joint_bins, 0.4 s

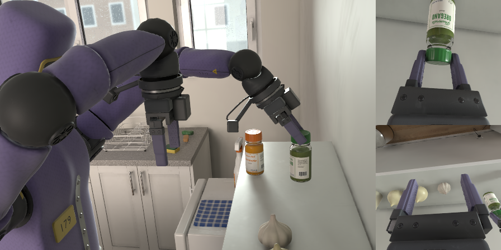R joints 136 11 -96 83 -46 98 -107, 277 23 1584, 0 0 -100, 0 100 0, 68. L joints -46 143 49 76 -72 58 -149, 495 214 1537, 57 0 -82, 0 100 0, 38. Torso joints 762. Camera 457 -526 1809, -24 92 -31, 97 22 -9

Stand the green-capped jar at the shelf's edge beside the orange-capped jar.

128 128 128 129 128 128 129 255 141 119 122 153 122 127 142 106 128
